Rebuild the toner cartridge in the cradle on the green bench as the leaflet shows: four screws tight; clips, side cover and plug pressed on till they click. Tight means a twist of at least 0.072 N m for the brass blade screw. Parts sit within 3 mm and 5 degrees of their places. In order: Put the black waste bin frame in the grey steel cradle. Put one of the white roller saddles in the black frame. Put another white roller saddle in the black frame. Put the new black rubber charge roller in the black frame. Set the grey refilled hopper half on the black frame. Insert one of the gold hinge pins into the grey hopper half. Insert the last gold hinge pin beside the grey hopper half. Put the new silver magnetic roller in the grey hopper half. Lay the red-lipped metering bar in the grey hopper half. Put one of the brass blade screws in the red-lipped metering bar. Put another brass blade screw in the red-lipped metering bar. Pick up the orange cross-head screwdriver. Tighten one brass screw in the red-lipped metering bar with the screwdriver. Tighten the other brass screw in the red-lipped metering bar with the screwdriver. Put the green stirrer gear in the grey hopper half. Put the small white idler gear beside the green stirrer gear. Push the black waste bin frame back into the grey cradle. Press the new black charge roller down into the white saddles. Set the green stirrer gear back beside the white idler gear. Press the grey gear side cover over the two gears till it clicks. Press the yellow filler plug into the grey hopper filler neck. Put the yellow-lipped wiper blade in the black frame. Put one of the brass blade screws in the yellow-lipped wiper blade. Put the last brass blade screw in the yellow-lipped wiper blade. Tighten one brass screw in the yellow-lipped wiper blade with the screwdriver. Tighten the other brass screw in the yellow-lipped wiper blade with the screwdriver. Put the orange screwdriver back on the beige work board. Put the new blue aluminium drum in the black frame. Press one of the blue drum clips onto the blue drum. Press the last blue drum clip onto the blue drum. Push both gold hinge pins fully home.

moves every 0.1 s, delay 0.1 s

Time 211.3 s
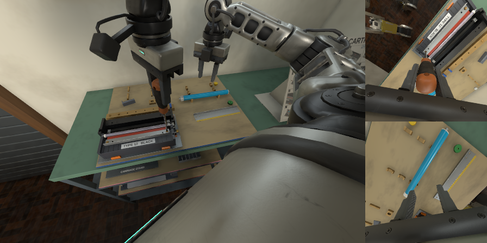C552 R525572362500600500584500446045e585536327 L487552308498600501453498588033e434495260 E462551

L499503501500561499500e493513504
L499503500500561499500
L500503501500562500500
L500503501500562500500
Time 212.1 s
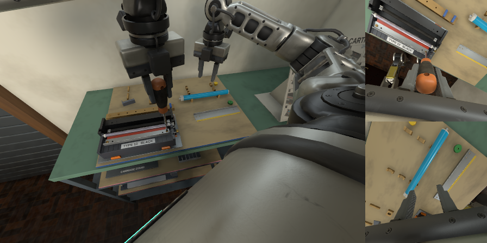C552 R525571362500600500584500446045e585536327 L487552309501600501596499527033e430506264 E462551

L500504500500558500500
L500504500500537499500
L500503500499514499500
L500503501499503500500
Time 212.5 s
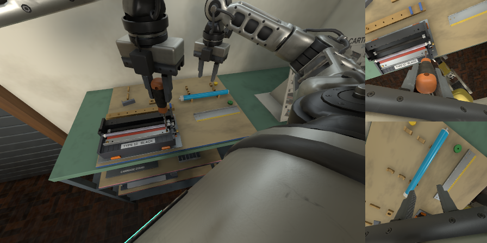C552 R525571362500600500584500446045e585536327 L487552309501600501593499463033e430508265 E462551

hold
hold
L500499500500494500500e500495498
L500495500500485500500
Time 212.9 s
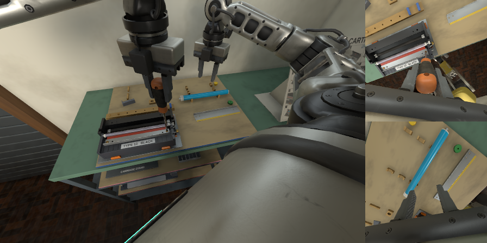C552 R525571362500600500584500446045e585536327 L487552309501600500593499463033e430507264 E462551

L500494500500468500500
L499497500500451500500
L499500500500443500500
L500499499500441500500
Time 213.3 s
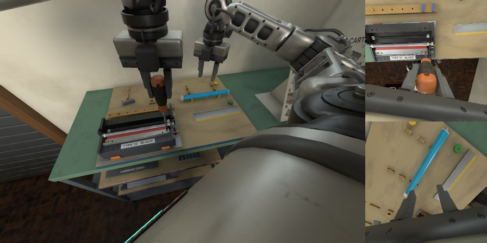C552 R525571362500600500584500446045e585536327 L486551309501600501599499517033e431504263 E462551

L500499499500441500500
L500500499500441500500
L500500500500441500500e503486495
L500500500500440500500
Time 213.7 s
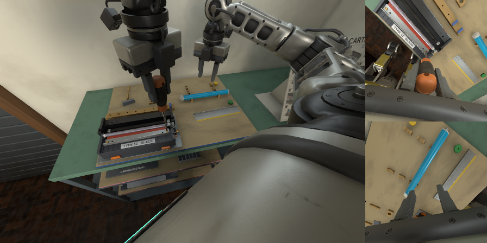C552 R525571362500600500584500446045e585535327 L487551309500600501551499586033e432499262 E462551

L500500500500440500500
L501500499500441500500
L501499500500441501500
L500499500500441501500
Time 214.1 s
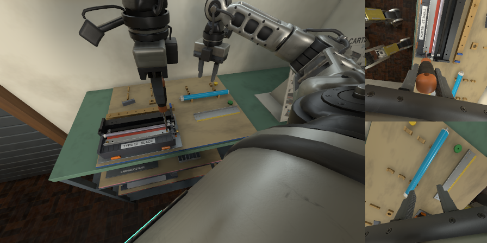C552 R525571362500600500584500446045e585536327 L487551309499600500466499594033e434494260 E462551

L500500500501441500500
L500500500501441500500e509485493
L500500500500441500500
L501499500500441500500
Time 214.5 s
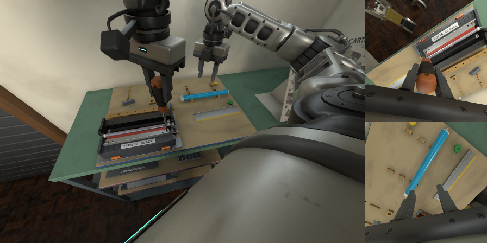C552 R525571362500600500584500446045e585536327 L487551309499600500406499534033e438488257 E462551

L501499500500441500500
L500500501500441500500
L500500501500441500500
L500500500500441501500e515486492
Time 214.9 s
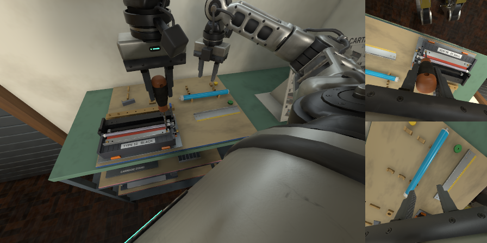C552 R525571362500600500584500446045e585536327 L487551309500600499413499450033e442483255 E462551

L500499500500441501500
L500500500500445500500
L500504500500465500500
L500508500500491500500
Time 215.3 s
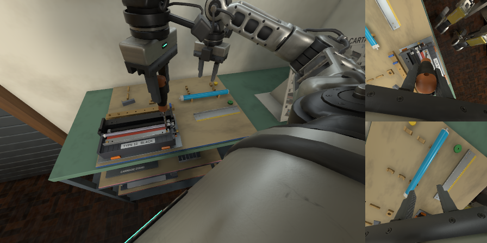C552 R525571362500600500584500446045e585536327 L487551309500600499477499403033e447479252 E462551

L500507500500522500500
L500505499499547500500
L500504500499559500500
L499504499499562500500e486513508
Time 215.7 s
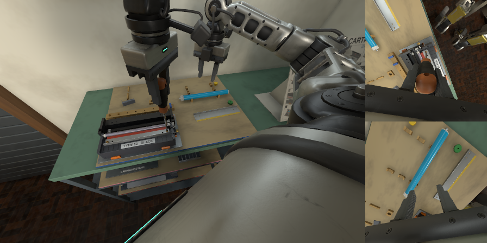C552 R525571362500600500584500446045e585536327 L487552309499600499441499420033e443483255 E462551

L499504499499562499500e487513507
L499504499499562500500
L499504500499562500500
L499504500499562500500
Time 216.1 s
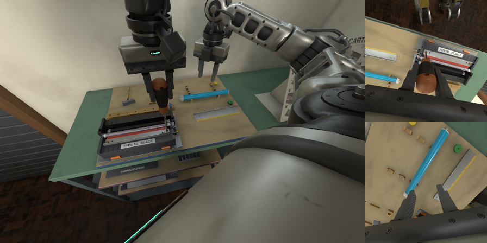C552 R525571362500600500584500446045e585536327 L487552309498600499400498496033e439488257 E462551

L498504500500562500500
L499504500500562500500
L499504500500562500500
L499504500500561500500e491513505
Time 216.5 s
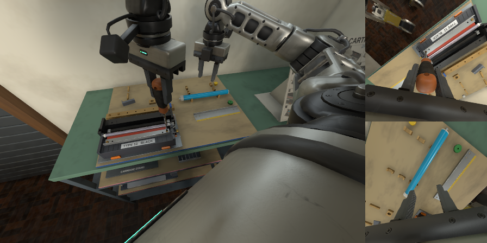C552 R525571362500600500584500446045e585536327 L487552309498600501435498576033e434494260 E462551

L498504501499561499500e492512504
L499504501499562500500
L499504501500562500500
L499504501500562500500
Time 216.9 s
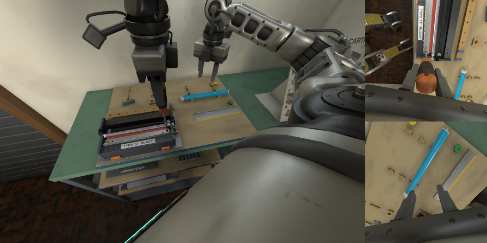C552 R525571362500600500584500446045e585536327 L487552309499600501518499598033e432499262 E462551

L499504501500562499500
L500504501500562500500
L500504501500562500500
L500504501499562500500
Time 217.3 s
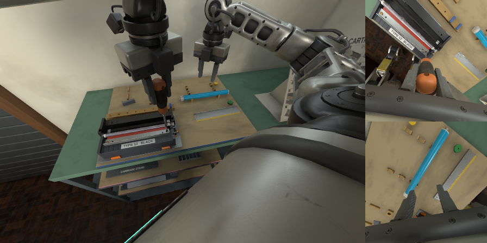C552 R525571362500600500584500446045e585536327 L487552309500600502588499547033e430504263 E462551

L500504501499561499500
L500504501499557499500
L501504500500537500500
L501504500500515500500
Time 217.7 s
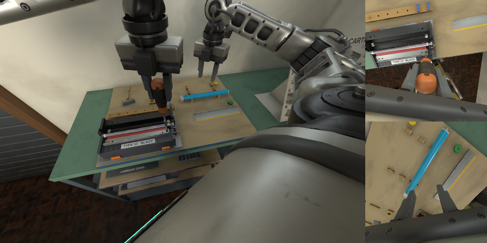C552 R525571362500600500584500446045e585536327 L487552309501600500595499467033e430508265 E462551

hold
hold
L500499500500495499500
L500496500500485500500
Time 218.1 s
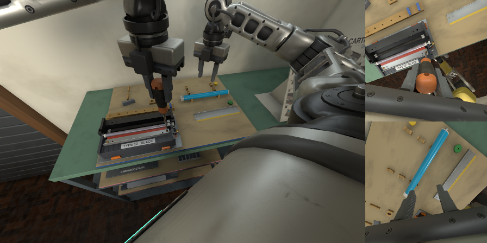C552 R525571362500600500584500446045e585536327 L487552309501600500593499463033e430508265 E462551

L500495500500467500500e501490497
L500497500500451500500e500487495
L499499500500443499500
L499499499500441500500
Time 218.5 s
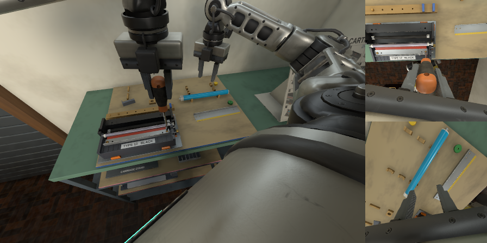C552 R525571362500600500584500446045e585536327 L487551309501600501599499517033e430504263 E462551

L500499499500441500500
L501499499500441500500
L500500500500441500500
L500500500500441500500
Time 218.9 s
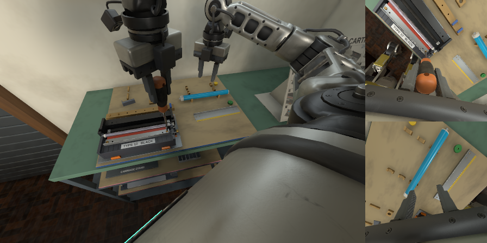C552 R525571362500600500584500446045e585536327 L487551309500600501550499586033e432499262 E462551

L500500500500441500500e506486495
L500500500500440500500
L500500500500440500500
L501500500500441500500
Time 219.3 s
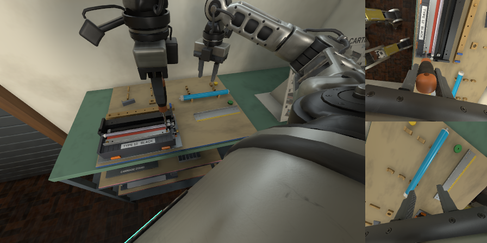C552 R525571362500600500584500446045e585536327 L487551309499600501466499594033e434494260 E462551

L501499500500441501500
L500499500500441501500
L500500500500441500500e510485493
L500500500500441500500
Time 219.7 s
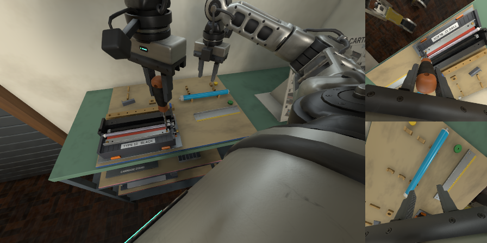C552 R525571362500600500584500446045e585536327 L487551309498600499406499534033e438488257 E462551

L501499500500441501500
L500499500500441501500
L500500501500441500500
L500500500500441500500
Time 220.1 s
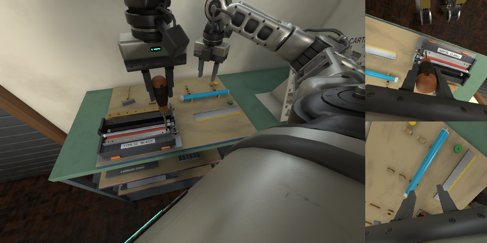C552 R525571362500600500584500446045e585536327 L487551309499600498414498450033e442483255 E462551

L500500500500441500500
L500500500500445501500
L500504500500465501500
L500508501500491500500
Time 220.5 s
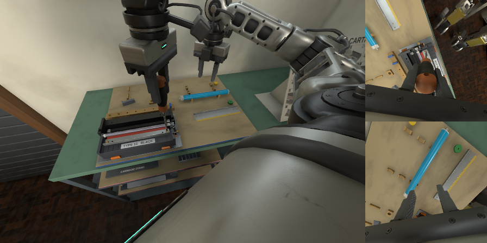C552 R525571362500600500584500446045e585536327 L487551309500600498477498403033e447479252 E462551

L500507500500523500500
L500505499499547500500e489509507
L499504499499559500500e487511507
L499504499499562500500e486513508
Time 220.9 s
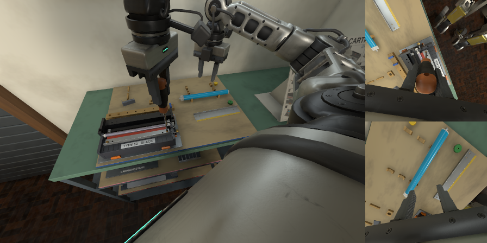C552 R525572362500600500584500446045e585536327 L487553309499600499441499419033e444482254 E462551

L499504499500562500500e486515508
L499504499500562500500e487515508
L499504500499562500500e488515507
L499504500499562500500
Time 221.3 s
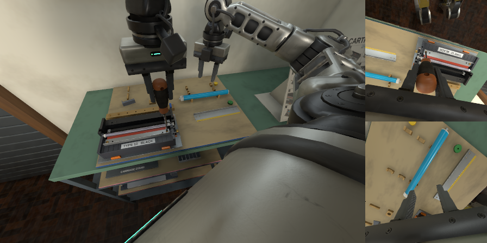C552 R525571362500600500584500446045e585536327 L487552309498600500400498496033e439488257 E462551

L499504500499562500500
L499504500500562500500
L498504500500561499500
L498504501499561499500
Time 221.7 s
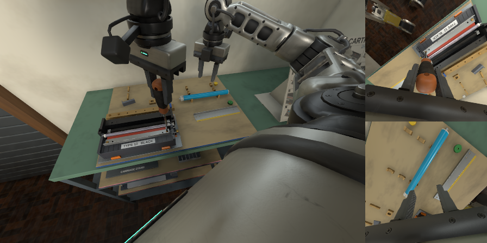C552 R525571362500600500584500446045e585536327 L487553308498600501435498576033e434494260 E462551

L499504501499562500500
L500504501500562500500e494513504
L499504500500562500500e494511503
L499504501500562499500
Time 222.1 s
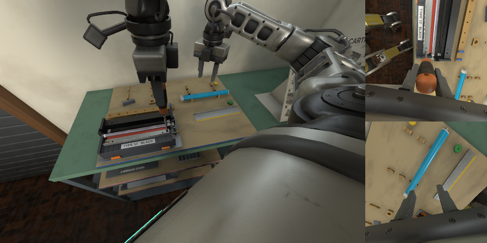C552 R525571362500600500584500446045e585536327 L487552309499600501518499598033e432499262 E462551

L500504501499562499500
L500504501499562500500
L500504501500562500500
L500504500500561499500
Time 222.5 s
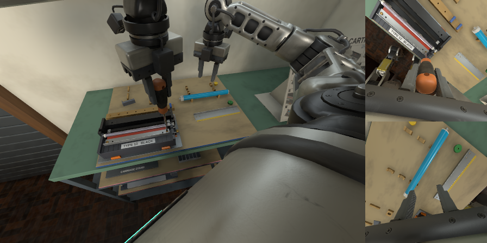C552 R525571362500600500584500446045e585536327 L487553309500600501588499547033e430504263 E462551

L500504501499561499500
L501504501499558500500
L501504500499537500500
L500504500500515499500
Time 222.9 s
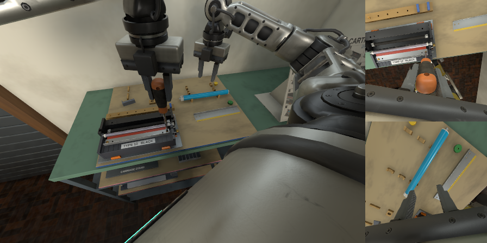C552 R525571362500600500584500446045e585536327 L487553309501600500594499467033e430508265 E462551

hold
hold
L500500500499494500500
L500496500499485500500
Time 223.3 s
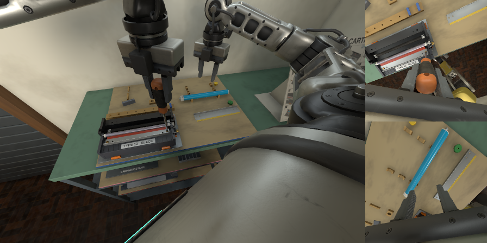C552 R525571362500600500584500446045e585536327 L487553309501600500593499463033e430508265 E462551

L500495499500468500500e501490497
L500496499500451500500e501487496
L500499500500442500500
L500500500500441500500
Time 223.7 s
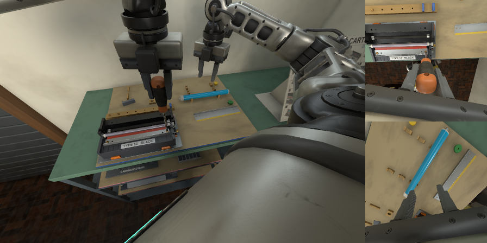C552 R525571362500600500584500446045e585536327 L487551309501600500599499517033e431504263 E462551

L499500500500441500500
L500499499500441500500
L500500499500441500500
L500500500500441500500e505486495
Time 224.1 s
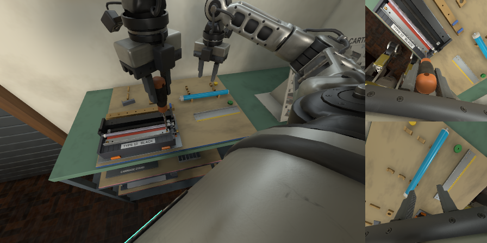C552 R525571362500600500584500446045e585536327 L487551309500600501550499586033e431500262 E462551

L500500500500441500500
L501499500500441500500
L501500499500441501500
L500500500500440501500
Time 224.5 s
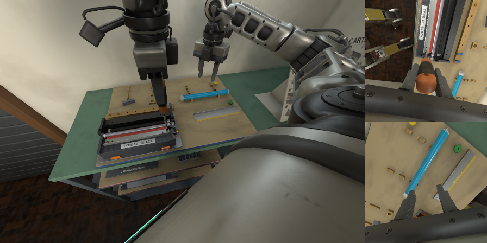C552 R525571362500600500584500446045e585536327 L487551309499600500466499594033e434494260 E462551

L500500500500440500500
L500499500501441500500e509485494
L500499500500441500500
L501500500500441500500
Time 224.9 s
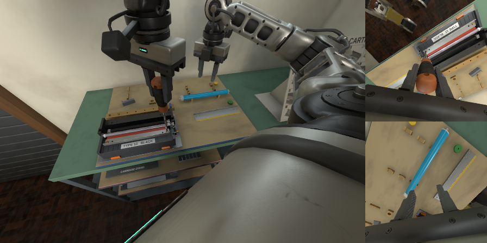C552 R525571362500600500584500446045e585536327 L487551308499600500406499534033e438488257 E462551

L501500501500441500500
L500500501500441501500
L500499500500441501500e514486493
L500499500500441500500
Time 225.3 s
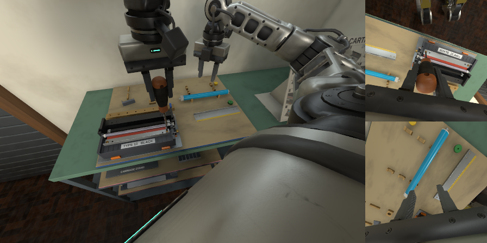C552 R525571362500600500584500446045e585536327 L487551309499600498414498450033e443483255 E462551

L500500500500441500500
L500501500500445500500
L500504501500465500500
L500507500500491500500
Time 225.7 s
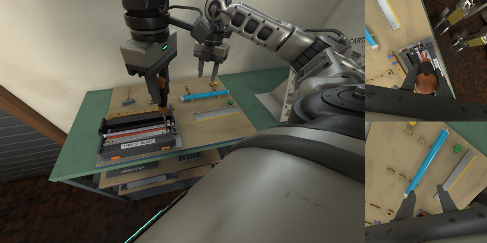C552 R525572362500600500584500446045e585536327 L487552309500600499477499403033e447479252 E462551

L500507500500523500500
L500505499500548500500
L500504499499559500500e488513508
L499504499499561500500e488513508
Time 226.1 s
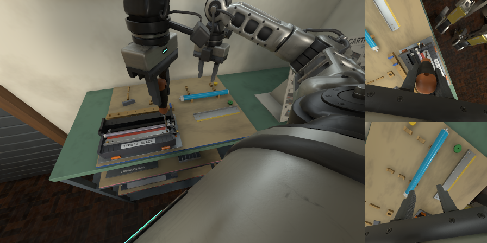C552 R525572362500600500584500446045e585536327 L487553309500600499440499420033e444482254 E462551

L499504499499562500500e487514508
L499504499500562500500e487515508
L499504500500562500500e488515507
L499504500499562500500e489515507
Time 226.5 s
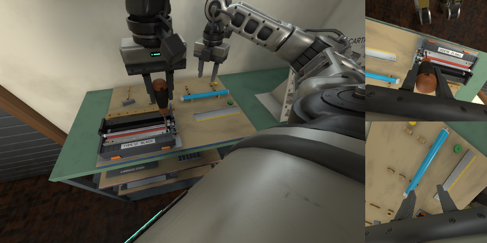C552 R525571362500600500584500446045e585536327 L487553309499600499400499496033e439488257 E462551

L499504500499562500500
L499504500500562500500
L499504500500562499500
L499504501500562499500
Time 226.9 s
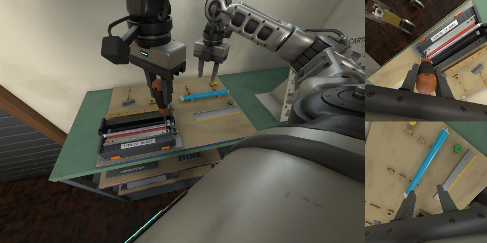C552 R525571362500600500584500446045e585536327 L487553309498600500435498576033e435494260 E462551

L499504501500561500500
L499504501500561500500
L499504501500562499500e493513504
L499504501499562499500e494512503
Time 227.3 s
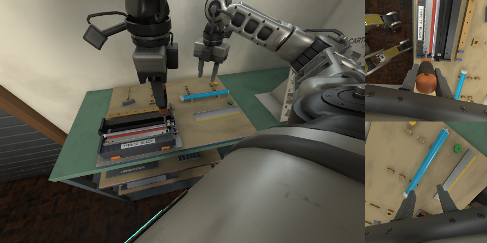C552 R525571362500600500584500446045e585536327 L487553309499600501518499598033e432499262 E462551

L500504501500562500500
L501504501500562500500
L500504501499562499500
L500504501499562499500
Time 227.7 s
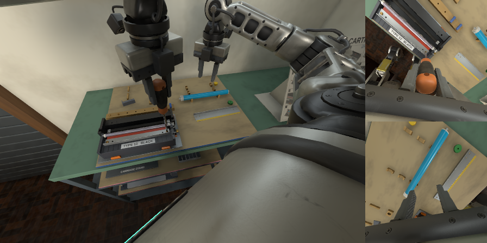C552 R525571362500600500584500446045e585536327 L487553309500600501588499548033e430504263 E462551

L501504500499562499500
L501504500500557500500
L501504500499537500500
L500504500499515499500
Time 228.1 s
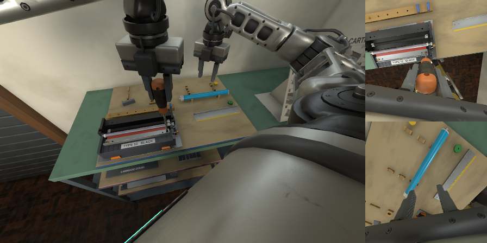C552 R525571362500600500584500446045e585536327 L487553309501600501595499467033e430508264 E462551

hold
hold
L500499500499494500500
L500495500499485500500
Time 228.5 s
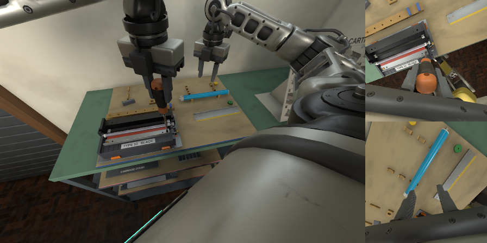C552 R525571362500600500584500446045e585536327 L487553309501600500593499463033e430508264 E462551

L500495499500468500500
L500497499500451500500e500488496
L500499500500443500500
L499499500500441500500
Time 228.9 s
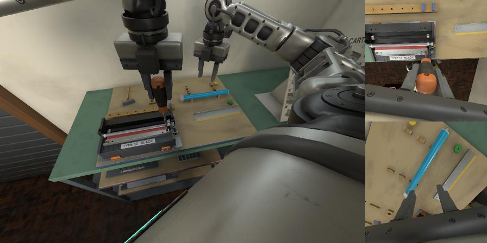C552 R525571362500600500584500446045e585536327 L487551309501600500599499517033e431504263 E462551

L499500500500441500500
L500500500500441500500
L500500500500441500500
L501499499500441500500e505485495
